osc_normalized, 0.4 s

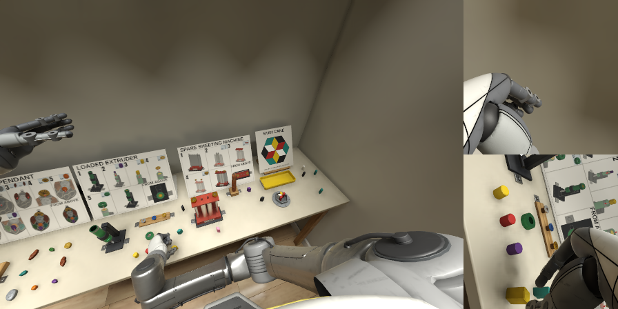R 430 156 60, 24 -41 -88, 87 50 0, 9, tips 16 33 134, 16 69 135, 7 47 80, -11 44 71. L 598 289 586, 44 -90 -1, -89 -44 12, 104, tips 9 10 133, 25 -112 135, 7 -113 135, -11 -113 131. Base. Camera 134 -22 800, 71 -23 -67, -30 -95 0

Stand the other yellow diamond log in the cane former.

[0.001, -0.008, -0.038, 0.004, -0.002, -0.002, 0.83, 0.000, 0.000, 0.000, 0.000, 0.000, 0.000, 0.000, 0.000, 0.000, 0.000, 0.000, 0.000, -0.002, 0.001, 0.001, 0.000, 0.000, 0.000, -1.00, 0.000, 0.000, 0.000, 0.000, 0.000, 0.000, 0.000, 0.000, 0.000, 0.000, 0.000, 0.000, 0.000, 0.000, 0.000]
